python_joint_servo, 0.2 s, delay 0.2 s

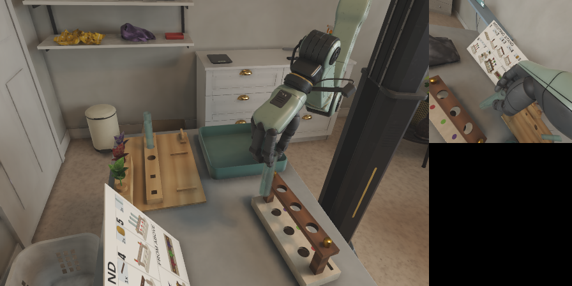R joints -62 13 123 -12 -101 13, 344 439 282, 0 -2 -100, 74 67 -1, 20, tips 19 34 148, 30 73 150, 7 74 149, -13 51 68. Torso joints 767. Base. Camera 459 975 671, 4 -83 -56, -100 -7 3
arm.servo_j([-1.079, 0.227, 2.151, -0.215, -1.767, 0.225])
arm.gripper.move(0.020)
arm.move_thumb(0.019, 0.034, 0.148)
arm.move_index(0.030, 0.073, 0.150)
arm.move_middle(0.007, 0.074, 0.149)
arm.move_ring(-0.013, 0.051, 0.068)
torso.move(0.767)
base.move(0.000, 0.000, 0.000)

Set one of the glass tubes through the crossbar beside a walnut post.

arm.servo_j([-1.304, 0.274, 2.083, -0.330, -1.788, 0.383])
arm.gripper.move(0.005)
arm.move_thumb(0.023, 0.060, 0.139)
arm.move_index(0.029, 0.060, 0.146)
arm.move_middle(0.008, 0.061, 0.144)
arm.move_ring(-0.013, 0.051, 0.067)
